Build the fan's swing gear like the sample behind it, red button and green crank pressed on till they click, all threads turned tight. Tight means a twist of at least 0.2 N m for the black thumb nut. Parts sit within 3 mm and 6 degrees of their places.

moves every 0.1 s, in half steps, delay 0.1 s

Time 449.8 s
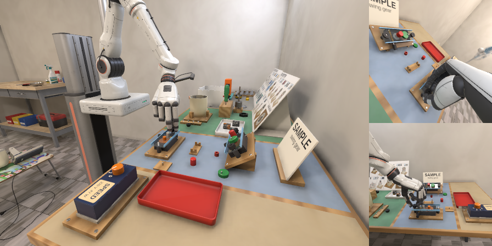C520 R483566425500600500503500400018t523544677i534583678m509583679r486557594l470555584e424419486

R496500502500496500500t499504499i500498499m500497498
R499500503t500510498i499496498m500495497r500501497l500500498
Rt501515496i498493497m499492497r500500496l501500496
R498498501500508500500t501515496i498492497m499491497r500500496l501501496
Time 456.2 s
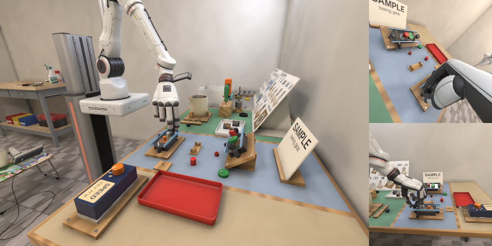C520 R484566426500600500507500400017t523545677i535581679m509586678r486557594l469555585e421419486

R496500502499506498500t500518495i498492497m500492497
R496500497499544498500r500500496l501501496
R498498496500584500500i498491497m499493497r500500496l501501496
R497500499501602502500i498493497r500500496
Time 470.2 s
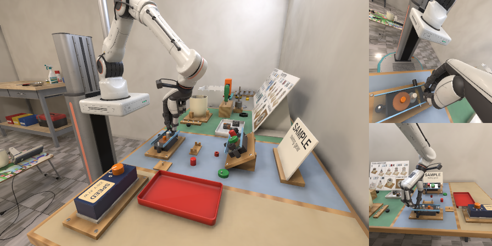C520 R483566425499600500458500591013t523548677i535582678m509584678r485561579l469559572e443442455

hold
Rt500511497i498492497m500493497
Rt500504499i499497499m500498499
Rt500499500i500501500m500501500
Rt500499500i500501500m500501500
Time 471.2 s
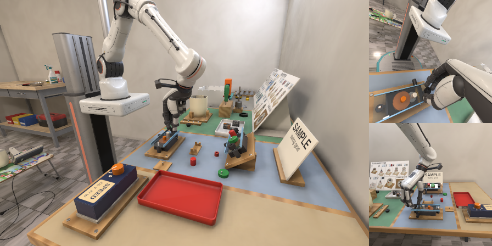C520 R483566425500600499458501591021t524545677i535586679m509588678r485561580l469559573e442441455

Rt497497500i499507499m500501500r500497509l501499504
R498500501499492498500t497496500l501497507
R498498501499458498500t496496500i500505501r500501505
R499496503500420500500t497499500i500507501r500500505l501499505
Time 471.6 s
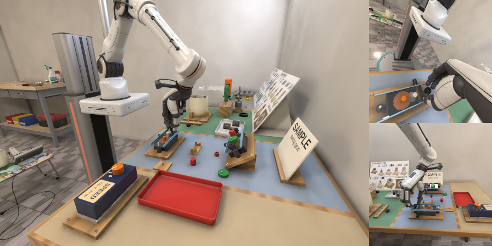C520 R483566424500600500456501590026t523544676i533591676m509592678r486557589l469557579e442441455

R502496504500402500500t500509498i500499500m500496498r500500501l501500500
R501498502498396501500t502520495i499491498m499491496r500499497l501501497
R501498502498396501500t503528491i499485497m499487495r500500496l501501496
R499498503499398503500t502521493r500500496l501501496
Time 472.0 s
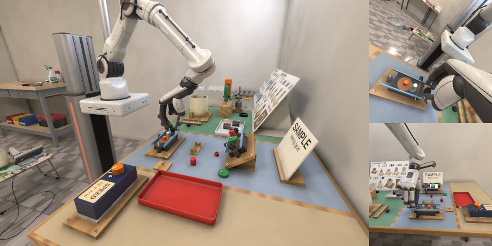C520 R484566425502600500410502543018t522550675i533593677m509588676r486558591l469556582e447440463

R496498502497398504500t501509497i500497499m500495498r500501496l501501497
R496500502496398502500t500498501i501505502m500499500r500501496l501501497
R496500500498398501500t499491503i501509503m501503501r500501496l500501497
R496500500498400501500t499489503i501508502r500501496l500501497
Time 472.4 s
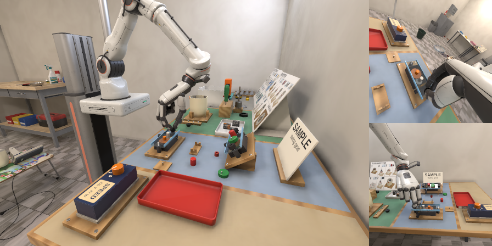C520 R484565426501600500405501468004t522559672i532585675m508585676r486558586l470557578e444432476

R496502502498400501500t499490503i501505501m501504501r500501496l500501497
R497504504498400501500t499483504i501500501m500504501r500498509l501498508
R497508504498400501500t499481504i500499501r500498510
R495514504498406501500t499487504m500498501r500499510l501498509
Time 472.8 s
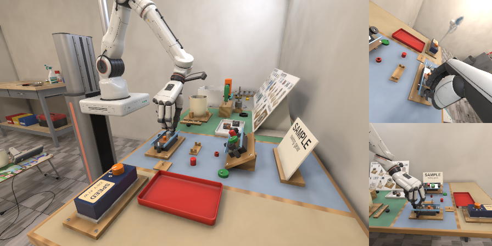C520 R484565425501600500453501412015t522554674i534593678m509589677r486558584l470558576e432423484

R495516507500442500500t499490503i500494500m500496500
R493516508500480500500t499490503m500495500
R495516504i500494500m500495500
Ri500494499m500495500
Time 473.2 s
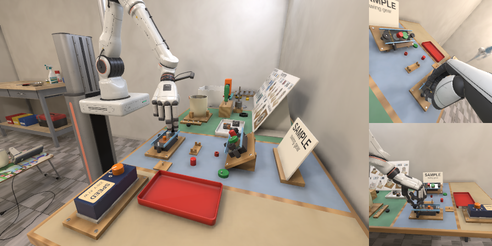C520 R484565426501600501498501400011t523555673i534587678m509587678r486557594l470556585e423419486

Ri500494500m500495500
Ri500494500m500500499
Ri500495500m500501499
Ri500494500
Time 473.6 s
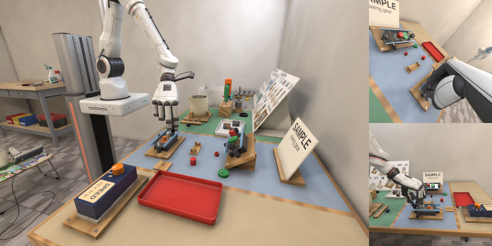C520 R484565425501600500497500400006t522555673i534581678m509584678r486557594l470556585e423419486

Ri500494499
R495514503498504501500t499495502i499497498m500497499r500500499l500500499
R495516503500516500500t500496502i498497498m500496499r500500498l500500498
R495516503500530500500r500500497l500500497
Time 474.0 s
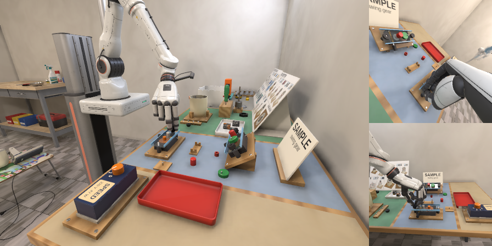C520 R484565425501600500497500400004t522555673i534576678m509584677r486557594l470556585e423419486

R494514501499538503500
R495516503499540503500
R495516503501540502500
R495516503501538502500
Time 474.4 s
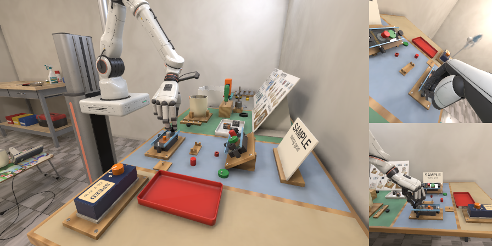C520 R484565426501600499473500404003t522555673i533577678m509583677r486557591l470556582e428421486

R495516503501538502500
R495516503501540502500
R494516505501540502500
R495516504501538502500
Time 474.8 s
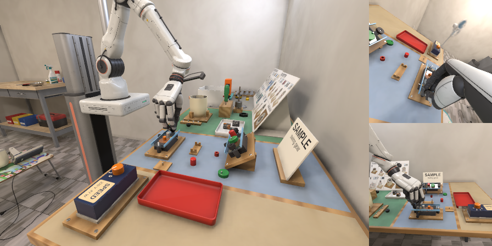C520 R484565425501600500447500415003t522555673i533577678m509583677r486557591l470556582e433424484

R495516504501538502500
R496516506501540502500
R496514506501540502500
R496514506503540501500
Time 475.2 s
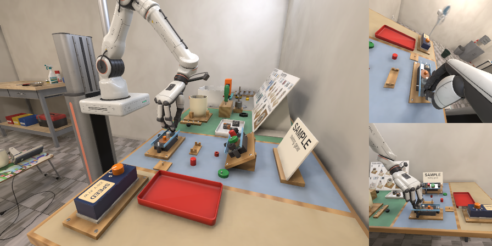C520 R484565425501600499426500433003t522556673i533577678m509583677r486557591l470556582e438427481

R496514506503540501500
R497514508503536501500t499496502i500496499r500500499
R497514508503524501500t499497502m499496499l500501499
Rt499498501i499495498r500501498
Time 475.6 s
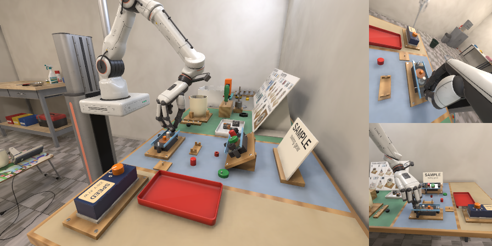C520 R483565425501600499411501455003t523556673i534577678m509584678r486557590l470556582e442430478

hold
Rt499499500i498494498m500495498l501500499
Rt499500500
R498510505t499496501i499499499m500498499r500500501l501500500
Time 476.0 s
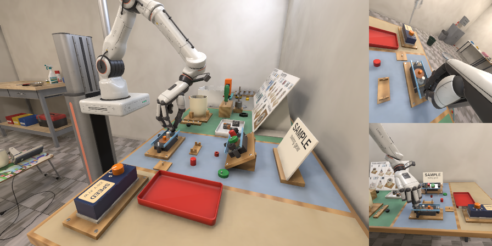C520 R483565426501600499409501459002t523557673i534577678m509583678r486558589l470557580e442431477

R498506505t499490503i500508500m500504500r500500503l500500502
Rt499486503i500514500m500508500
Rt498484504i501514501m500509501r499500503l500500503
Rt498483504i500509501m500505501r499499502
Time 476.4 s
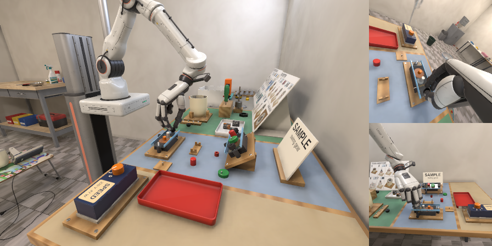C520 R483565426501600500409501459016t522550675i534586678m509588677r486558591l470557582e442431477

R498500501t499494501i500503500r500499502l500499502
R498498501t500499500i499500500
R498498501501500502500t500502499m501502500
R500496500t500502500
